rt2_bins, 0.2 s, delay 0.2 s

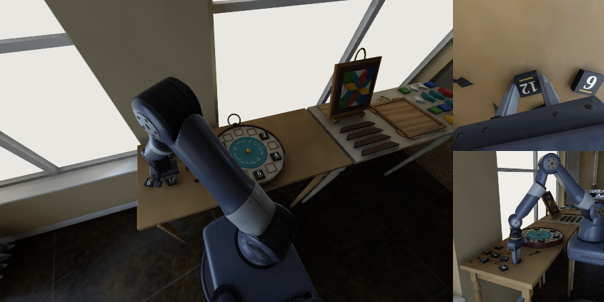R 421 270 18, 0 0 -100, -2 100 0, 39. Base. Camera 10 131 734, 56 -18 -81, -30 -95 0

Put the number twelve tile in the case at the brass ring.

0 132 119 138 128 128 128 252 128 128 128
